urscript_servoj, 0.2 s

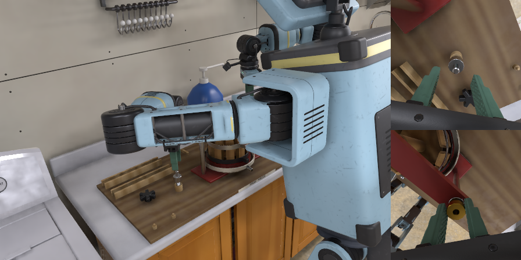R joints 116 30 -97 105 -78 87 -162, 427 -104 253, -1 0 -100, 83 -56 -1, 27. L joints 100 56 -100 113 -96 79 -77, 419 270 127, 1 0 -100, -70 71 -1, 48. Torso joints 498. Base. Camera -395 777 679, 73 -54 -42, -62 -78 -8
servoj([2.0295, 0.5205, -1.6973, 1.8374, -1.3618, 1.5162, -2.8241]) # right
rq_move(193) # right
servoj([1.7494, 0.9769, -1.7408, 1.9790, -1.6784, 1.3869, -1.3475]) # left
rq_move(145) # left
set_torso([0.498])
set_base([0.000, 0.000, 0.0000])

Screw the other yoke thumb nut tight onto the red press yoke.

servoj([2.0590, 0.5133, -1.7344, 1.8341, -1.3408, 1.4928, -2.3679]) # right
rq_move(200) # right
set_base([0.000, 0.000, -0.0002])
